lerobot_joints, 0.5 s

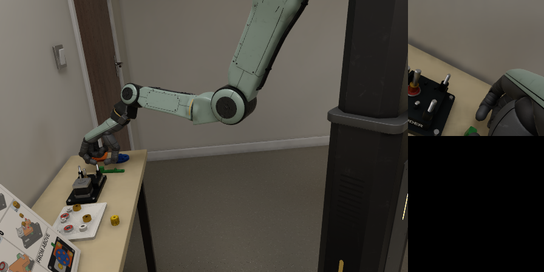R joints -18 17 79 24 -63 -27, 623 278 866, -4 12 -99, 73 68 5, 11, tips 23 35 128, 23 78 131, 8 52 89, -13 48 79. Torso joints 750. Base. Camera -307 644 1313, 69 -62 -36, -68 -73 -6
{"j1.pos": -17.7, "j2.pos": 17.3, "j3.pos": 78.6, "j4.pos": 23.8, "j5.pos": -62.6, "j6.pos": -27.5, "grip.pos": 9, "thumb_x.pos": 22.7, "thumb_y.pos": 35.1, "thumb_z.pos": 128.3, "index_x.pos": 23.3, "index_y.pos": 77.5, "index_z.pos": 130.5, "middle_x.pos": 7.8, "middle_y.pos": 52.4, "middle_z.pos": 89.5, "ring_x.pos": -13.3, "ring_y.pos": 48.3, "ring_z.pos": 79.3, "t1.pos": 750.0, "forward.pos": 0.0, "left.pos": 0.0, "turn_left.pos": 0.0}

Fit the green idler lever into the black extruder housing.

{"j1.pos": -17.7, "j2.pos": 17.5, "j3.pos": 75.6, "j4.pos": 24.4, "j5.pos": -60.1, "j6.pos": -28.8, "grip.pos": 9, "thumb_x.pos": 22.7, "thumb_y.pos": 35.1, "thumb_z.pos": 128.3, "index_x.pos": 23.0, "index_y.pos": 77.3, "index_z.pos": 130.4, "middle_x.pos": 8.2, "middle_y.pos": 52.1, "middle_z.pos": 89.8, "ring_x.pos": -13.2, "ring_y.pos": 48.7, "ring_z.pos": 78.6, "t1.pos": 750.0, "forward.pos": 0.0, "left.pos": 0.0, "turn_left.pos": 0.0}
